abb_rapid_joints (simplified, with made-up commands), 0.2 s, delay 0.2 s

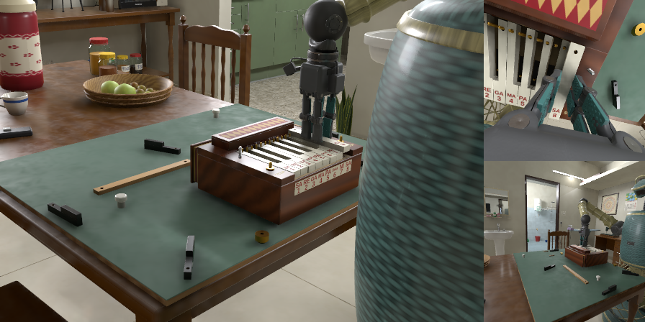R joints 152 52 29 137 110 63 61, 503 -259 137, 0 0 -100, 0 -100 0, 22. Torso joints 506. Base. Camera -169 682 508, 64 -68 -36, -72 -70 3
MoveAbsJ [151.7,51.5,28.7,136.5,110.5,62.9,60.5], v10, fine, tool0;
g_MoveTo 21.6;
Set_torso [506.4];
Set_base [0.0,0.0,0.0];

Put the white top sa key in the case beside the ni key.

MoveAbsJ [151.1,51.4,28.4,136.6,109.7,62.3,60.9], v20, fine, tool0;
g_MoveTo 15.8;
Set_base [0.1,0.0,0.0];
